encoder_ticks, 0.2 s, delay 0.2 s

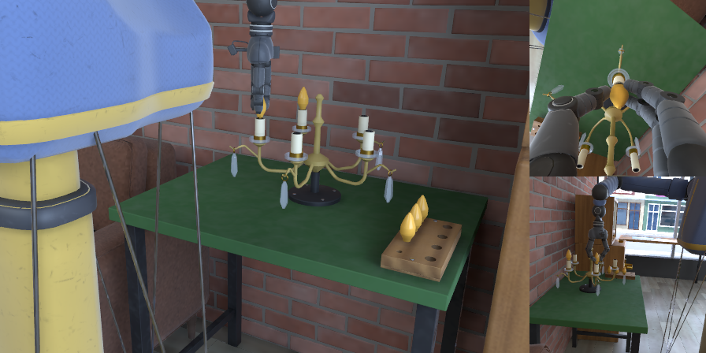R joints 99 17 -109 112 -72 2 154, 637 42 257, 0 0 -100, 87 49 0, 21, tips 0 -22 176, 15 19 177, -15 23 178. Torso joints 834. Base. Camera -544 -728 520, 80 51 -32, 54 -84 2
3171,2239,808,3318,1234,2068,3804,21,0,-22,176,15,19,177,-15,23,178,834,0,0,2048

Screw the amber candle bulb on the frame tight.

3173,2240,805,3317,1237,2070,3761,21,0,-23,176,15,20,178,-15,24,178,834,0,0,2048
